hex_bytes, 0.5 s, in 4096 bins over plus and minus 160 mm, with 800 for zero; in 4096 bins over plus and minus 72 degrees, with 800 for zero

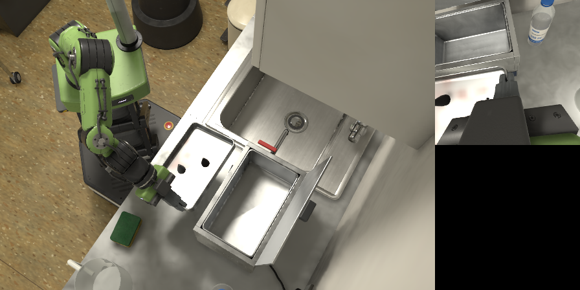R -137 1202 302, 59 72 -37, -52 -1 -85, 3. Camera 2314, -3 93 37, 100 3 0

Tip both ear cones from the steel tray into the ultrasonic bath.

9CA7FC80E7F0876812FFF
